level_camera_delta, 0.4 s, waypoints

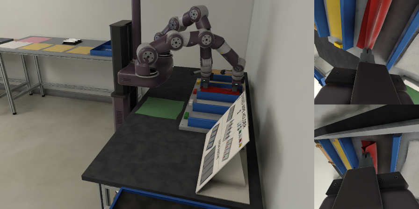R 500 642 1555, 13 87 48, -23 50 -84, 2. L 322 641 1605, 14 87 46, -22 48 -85, 2. Base. Camera 1567, 0 44 90, 100 0 0

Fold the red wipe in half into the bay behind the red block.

R504490510512500497499 L502492510511500498499 B500500500
